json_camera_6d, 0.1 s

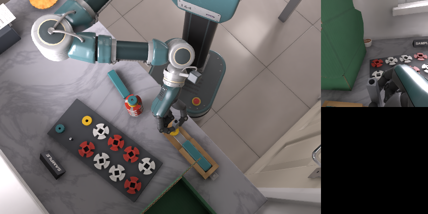R 47 63 891, 40 74 54, -84 54 -12, 3, tips 18 33 106, 19 58 109, 6 45 63, -11 42 56, -22 42 51. Camera 981, -1 -25 -97
{"arm": {"position": [0.047, 0.063, 0.891], "rotation": [0.378, 0.403, -0.834, -0.836, 0.536, -0.120], "gripper": 0.003, "thumb": [0.018, 0.033, 0.106], "index": [0.019, 0.058, 0.109], "middle": [0.006, 0.045, 0.063], "ring": [-0.011, 0.042, 0.056], "little": [-0.022, 0.042, 0.051]}}

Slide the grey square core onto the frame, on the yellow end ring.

{"arm": {"position": [0.048, 0.071, 0.925], "rotation": [0.378, 0.402, -0.834, -0.835, 0.537, -0.120], "gripper": 0.000, "thumb": [0.019, 0.039, 0.103], "index": [0.021, 0.048, 0.103], "middle": [0.006, 0.045, 0.063], "ring": [-0.011, 0.043, 0.056], "little": [-0.022, 0.042, 0.051]}}
